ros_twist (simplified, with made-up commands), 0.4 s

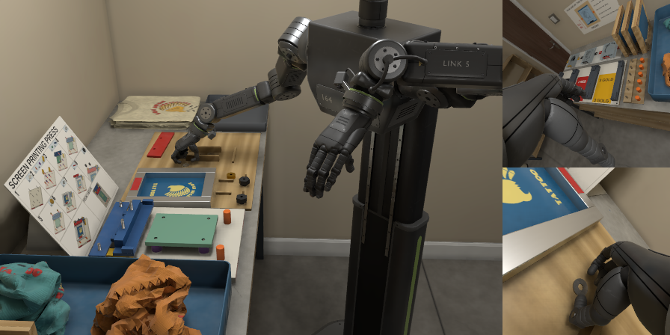R 167 -664 17, 0 0 -100, 87 -50 0, 19, tips 13 17 90, 14 62 92, 5 37 62, -8 34 56, -18 33 50. L 501 285 492, 0 0 -100, -100 0 0, 81, tips 13 10 103, 18 -89 104, 3 -90 105, -11 -90 102, -24 -88 86. Base. Camera 1125 819 962, -57 -67 -48, -76 65 -2

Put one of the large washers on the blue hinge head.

right_twist: {linear: {x: -0.001, y: 0.002, z: -0.014}, angular: {x: 0.00, y: 0.00, z: 0.00}}
right_gripper: {position: 0.019}
right_thumb: {thumb_x: 0.000, thumb_y: 0.000, thumb_z: 0.000}
right_index: {index_x: 0.000, index_y: 0.000, index_z: 0.000}
right_middle: {middle_x: 0.000, middle_y: 0.000, middle_z: 0.000}
right_ring: {ring_x: 0.000, ring_y: 0.000, ring_z: 0.000}
right_little: {little_x: 0.000, little_y: 0.000, little_z: 0.000}
left_twist: {linear: {x: 0.001, y: 0.000, z: 0.000}, angular: {x: 0.00, y: 0.00, z: 0.00}}
left_gripper: {position: 0.081}
left_thumb: {thumb_x: 0.000, thumb_y: 0.000, thumb_z: 0.000}
left_index: {index_x: 0.000, index_y: 0.000, index_z: 0.000}
left_middle: {middle_x: 0.000, middle_y: 0.000, middle_z: 0.000}
left_ring: {ring_x: 0.000, ring_y: 0.000, ring_z: 0.000}
left_little: {little_x: 0.000, little_y: 0.000, little_z: 0.000}
cmd_vel: {linear: {x: 0.000, y: 0.000}, angular: {z: 0.000}}
